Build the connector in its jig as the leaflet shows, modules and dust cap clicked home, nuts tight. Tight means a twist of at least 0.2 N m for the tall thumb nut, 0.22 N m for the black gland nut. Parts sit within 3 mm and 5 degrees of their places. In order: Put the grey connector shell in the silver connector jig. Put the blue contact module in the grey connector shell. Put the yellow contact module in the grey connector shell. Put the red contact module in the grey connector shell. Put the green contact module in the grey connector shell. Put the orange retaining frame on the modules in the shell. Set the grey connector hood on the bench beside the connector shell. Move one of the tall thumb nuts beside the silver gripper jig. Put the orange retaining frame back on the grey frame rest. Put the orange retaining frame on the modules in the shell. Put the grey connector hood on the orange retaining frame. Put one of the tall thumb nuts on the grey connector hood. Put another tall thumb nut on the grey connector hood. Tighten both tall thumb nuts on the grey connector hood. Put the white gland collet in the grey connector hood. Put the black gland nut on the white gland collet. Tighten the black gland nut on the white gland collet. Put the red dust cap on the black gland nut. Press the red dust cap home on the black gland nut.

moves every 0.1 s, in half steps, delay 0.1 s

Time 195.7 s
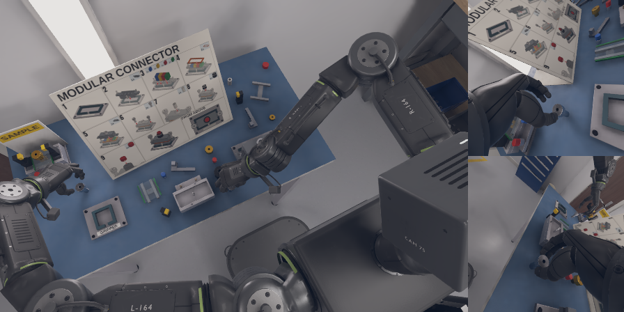C569 R503703303500600500403500478022t513522605i520557605m506557605r491533556l482533550e577624352 L396695301500600500471500404030t513482604i520439605m505439605r492466556l482467550e437630230

Rt500502500i500499500m500499500
Rt501508498i499498499m500497499r500500499l500500499
Rt502513496i499497498m500495498r500500497l500500498
Rt501510497l501500498
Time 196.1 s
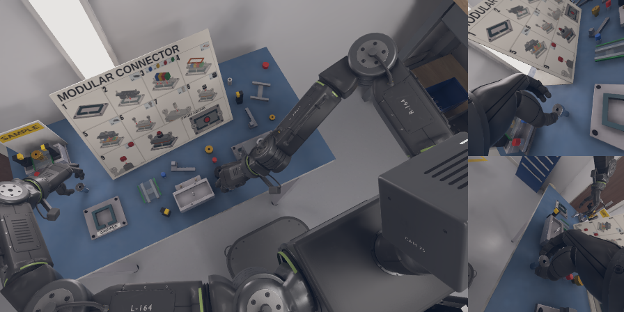C569 R504703303500600500403500477020t513523605i520554606m505556605r491533556l482533550e577624352 L396695301500600500471500404030t513482604i520439605m505439605r492466556l482467550e437630230

Ri499495499m500494498l501500498
Ri499495499r500500498l501500498
R503490499t500509498r500500498
R503472499r500500498l500500498
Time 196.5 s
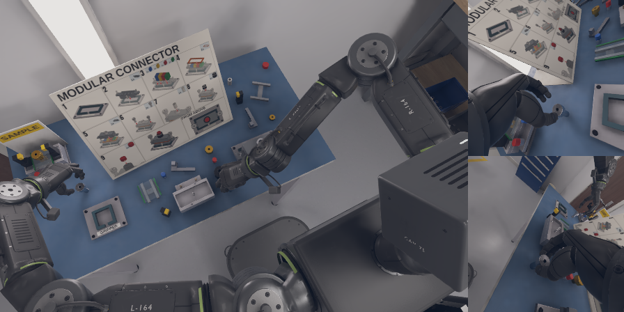C569 R504703303500600500403500478018t513524604i520554605m506556605r492533553l483533547e577624352 L396695301500600500471500404030t513482604i520439605m505439605r492466556l482467550e437630230

R503446499500502500500
R503420499500504500500r500500498l500500498
R507400504500508500500
R517388514500512500500t500511497r500501498l500501498
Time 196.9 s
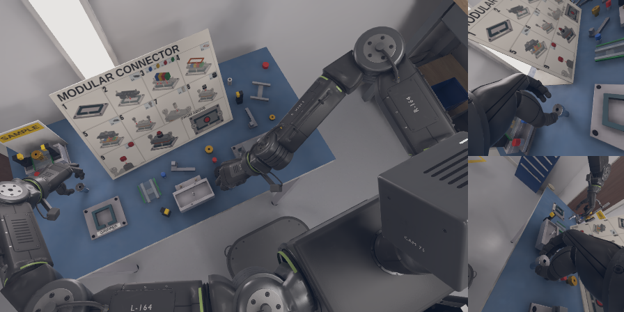C569 R503696303500600500402500478018t513524604i520554605m506556605r492533550l482533545e578618352 L396695301500600500471500404030t513482604i520439605m505439605r492466556l482467550e437630230

R536398533498516499500t500512496i499495498
R560426555498516499500t500513496i499494498m499493497
R578458576500518500500t500514496r500501499l500501499e608462512
R588480590500518500500
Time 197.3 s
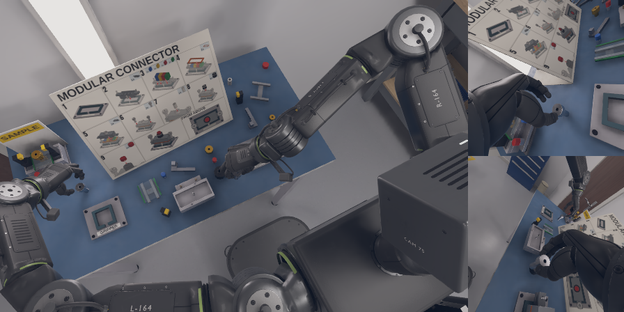C569 R508679308499600500401500486018t513524604i520554605m506556605r492534549l482534543e588605351 L396695301500600500471500404030t513482604i520439605m505439605r492466556l482467550e437630230

R592492593501518498500
R592498593499516497500r500501499
R590502591501516498500e617500496 L503498497
R588504590501516498500e613502489
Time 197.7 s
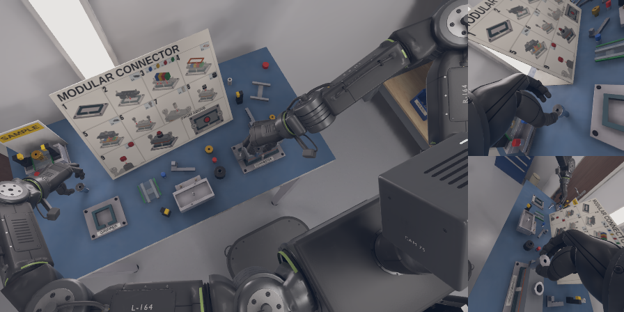C569 R523677323500600500400500497017t513525604i520554605m505556605r492535548l482535543e609603353 L396695301500600500471500404030t513482604i520439605m505439605r492466556l482467550e437631230

R581512581501516498500
R570526569500514500500e584538494
R553538551e561552501
R534548532501506498500
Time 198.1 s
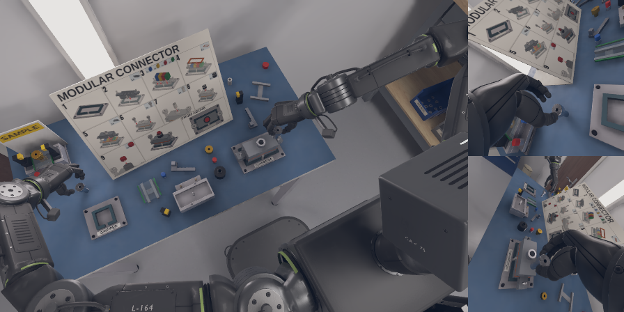C569 R536678337500600500400500505017t513525604i520554605m505556605r492535547l482535543e627605352 L396695301500600500471500404030t513482604i520439605m505439605r492466556l482467550e437631230

R518546516
R509536505
R504524499
hold
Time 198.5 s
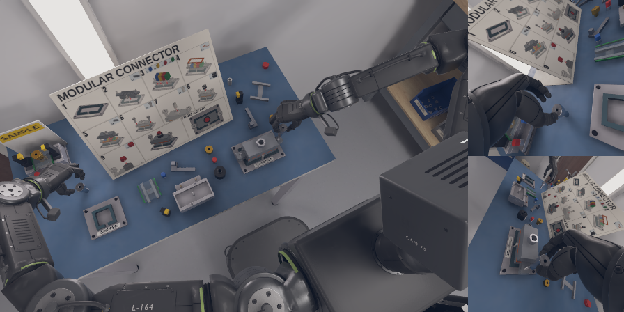C569 R540686342500600500400500508017t513525604i520554605m505556605r492535547l482535543e631612353 L396695301500600500471500404030t513482604i520439605m505439605r492466556l482467550e437631230

hold
hold
hold
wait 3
R503498497
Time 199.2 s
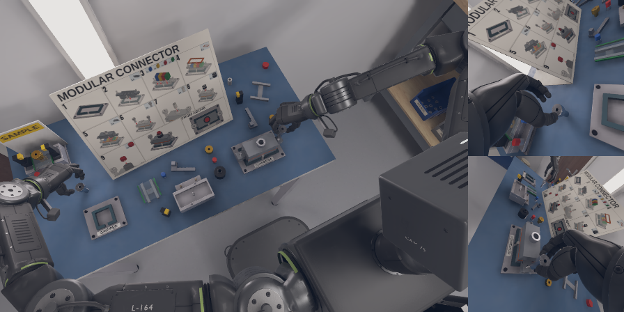C569 R540688342501600500400501508017t513525604i520554605m505556605r492535547l482535543e631613353 L396695301500600500471500404030t513482604i520439605m505439605r492466556l482467550e437631230

R504498495
R502498494502500501500
R502500494
R503504497t499513496m500492497r499501500
R503506497
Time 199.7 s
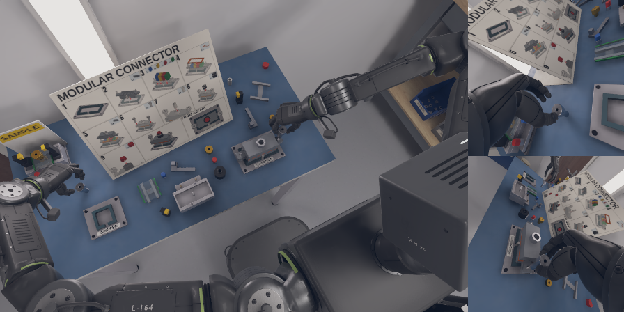C569 R540688341500600501400500508017t513525604i520554605m505556605r492535547l482535543e631614353 L396695301500600500471500404030t513482604i520439605m505439605r492466556l482467550e437631230

R503508499
R503510499
R503510499
R503510499
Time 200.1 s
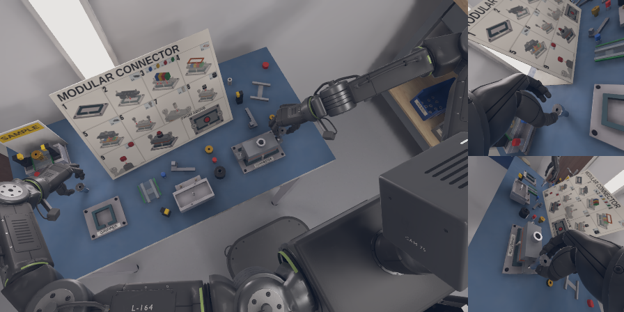C569 R540689341500600501400500508017t512525604i520554605m505556605r491536547l482535543e631615354 L396695301500600500471500404030t513482604i520439605m505439605r492466556l482467550e437631230

R503508499
R503508499
hold
hold
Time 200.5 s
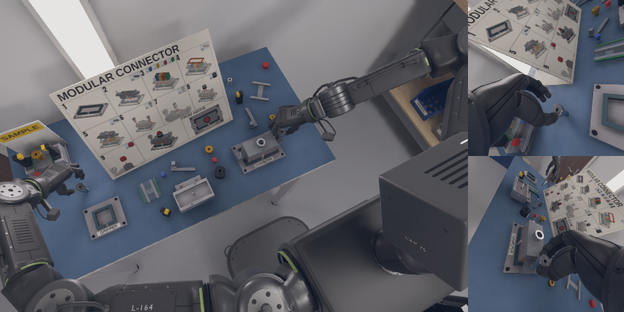C569 R540691341500600501400500508017t512525604i520554605m505556605r491536547l482535543e630616354 L396695301500600500471500404030t513482604i520439605m505439605r492466556l482467550e437631230

hold
L503508499
L503518499
L503528499
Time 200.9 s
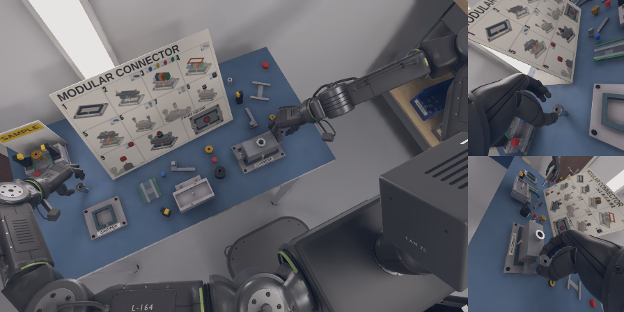C569 R540691341500600501400500508017t512525604i520554605m505556605r491536547l482535543e630616354 L396696301500600500471500404030t513482604i520439605m505439605r492466556l482467550e437631230

L503530499499500502500
L503528499
L503522499t500498500i500503500m500503500
L503516499t500496500i500505500m500505500
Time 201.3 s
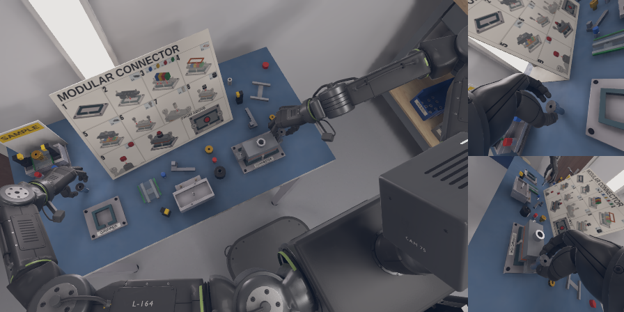C569 R540691341500600501400500508017t512525604i520554605m505556605r491536547l482535543e630616354 L396701301500600500471500404030t513482604i520439605m505439605r492466556l482467550e437633231

L503510499i500505500
Lt500496500i500505500m500505500
Lt500497500i500505500m500505500
Lt500502500i500501500m500505500
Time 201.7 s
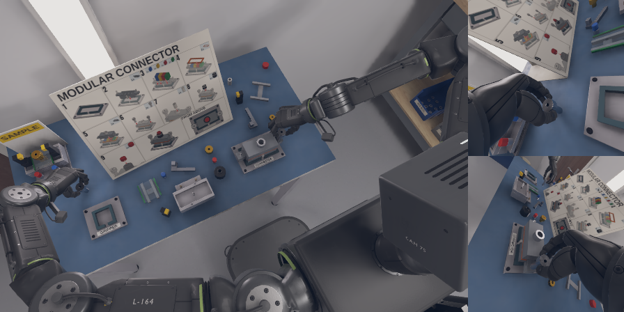C569 R540691341500600501400500508017t512525604i520554605m505556605r491536547l482535543e630616354 L396703301500600500471500404021t513478604i520445606m505445605r492466556l482467550e437634232

Lt500498499i500502499m500501499
Lt500491498i499504498m500502498r500500499l500500499
L503496499t501485496i499506498m500503498r500500497l500500498
L503478499t501489498i499505499l501500498
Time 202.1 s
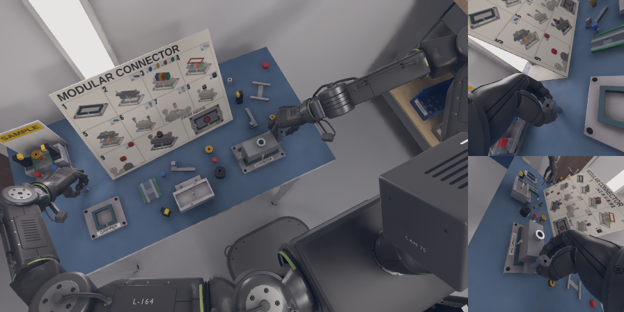C569 R540691341500600501400500508017t512525604i520554605m505556605r491536547l482535543e630616354 L396703301500600500471500404019t513478604i520446605m505446605r492466555l482467550e437634232

L504456499l501500498
L509424499i499506499m500504499r500500498l501500498
L520404502500498500500i499507498r500500498l500500498
L549406510500496500500t501489497m500505498r500500498l500500498
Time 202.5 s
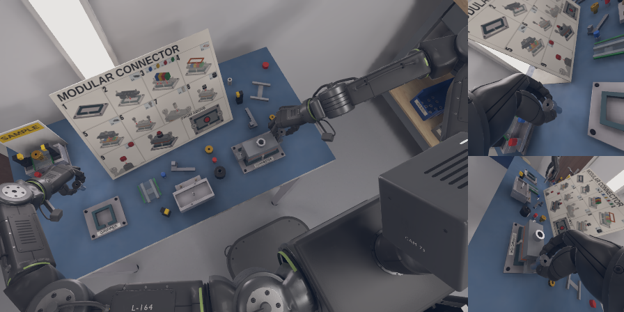C569 R540691341500600501400500508017t512525604i520554605m505556605r491536547l482535543e630616354 L396695301500600500471500404019t513477604i520446606m505446605r492466552l483467547e437632230

L582422518500494500500t501487497i499508498m500506498r500500498l500500498
Rt501512496m500491496 L612452524500494500500t502486496r500500498
L628476527501494498500r499500498l500500498
L636490530501494498500i499508497r499500498
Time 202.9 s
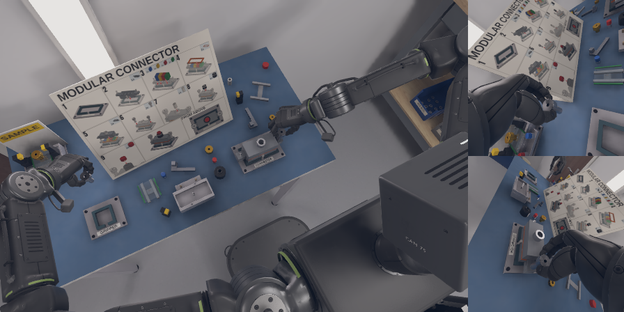C569 R540691341500600501400500508017t512525604i520554605m505556605r491536547l482535543e630616354 L410684304499600500474499403018t513477604i520446606m505447605r492466550l482467545e438629220

L637496530501492498500r500499498l500499498
L640498529501492498500
L640498529501492498500
L640498529501494498500e498490514
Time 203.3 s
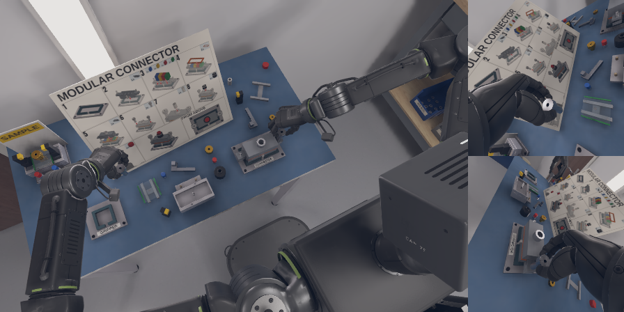C569 R540691341500600501400500508017t512524604i520554605m505555605r491536547l482535543e630616354 L432683309499600500479499402018t513477604i520446605m505447605r492465548l482466543e439629215

L640498529501494498500r499499499l500499500e496484526
L638498528501494498500
L638498528501492498500
L637498530501492498500
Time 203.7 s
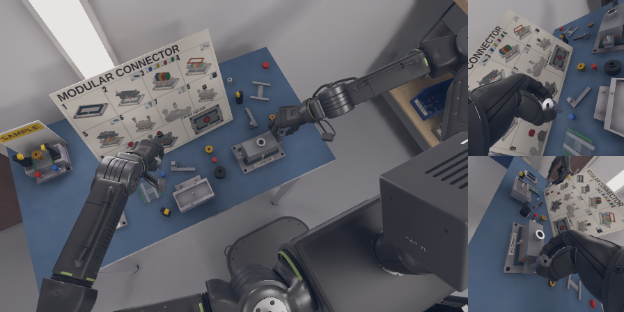C569 R540691341500600501400500508017t512524604i520554605m505555605r491536547l482535543e630616354 L456683315499600499483499402018t513477604i520446605m505447605r491464547l482465543e439628219

L637498530501492498500
L637498530501494498500e495474599
L638498528503494499500e501474612
L634498527503492499500e510476623
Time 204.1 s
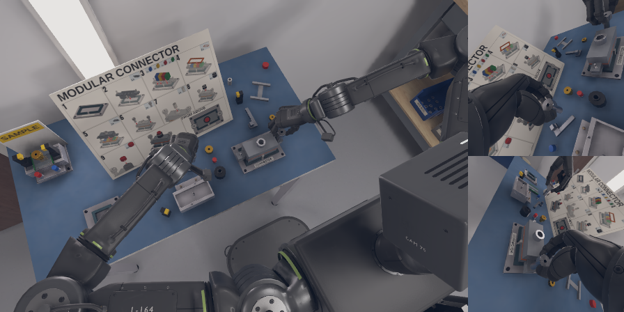C569 R540691341500600501400500508017t512524604i520554605m505555605r491536547l482535543e630616354 L478683320499600499487499401018t513477604i520446605m505447605r491464547l482465543e437624232

L630498526e519482628
L620498525501494498500e525488624
L606500522501496498500e530494613
L587506518e530502594
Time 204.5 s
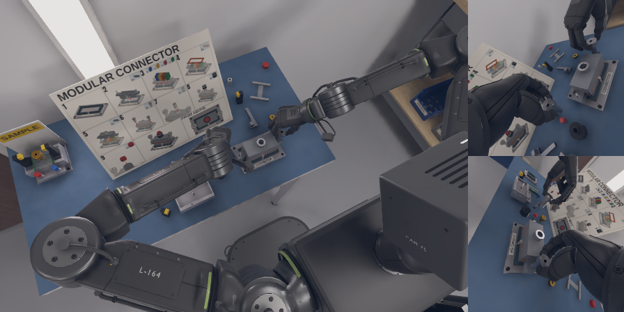C569 R540691341500600501400500508017t512525604i520554605m505556605r491536547l482535543e630616354 L500683325500600500491500400018t513477604i520446605m505447605r491464547l482465543e440620253

L568514512e528508574
L542518507
L522520503
hold
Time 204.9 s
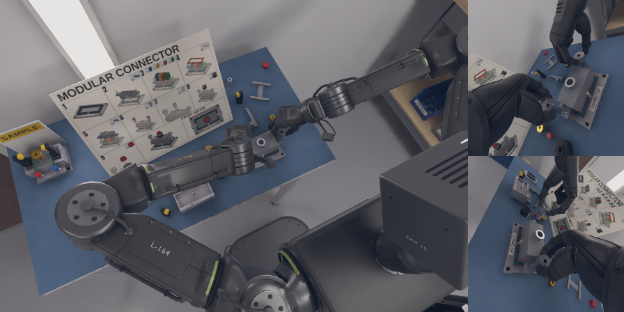C569 R540691341500600501400500508017t512525604i520554605m505556605r491536547l482535543e630616354 L510686327500600500491500400018t513477604i520446605m505447605r491464547l482465543e444621267

hold
hold
L501500498
hold
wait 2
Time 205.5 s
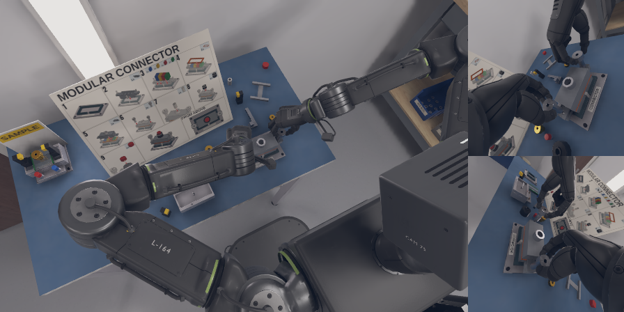C569 R540691341500600501400500508017t512525604i520554605m505556605r491536547l482535543e630616354 L511687327500600500491500400018t513477604i520446605m505447605r491464547l482465543e445622268

hold
hold
L501498498
L499500497
hold
hold
L503498499
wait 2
L501500498499498502500
L501502498
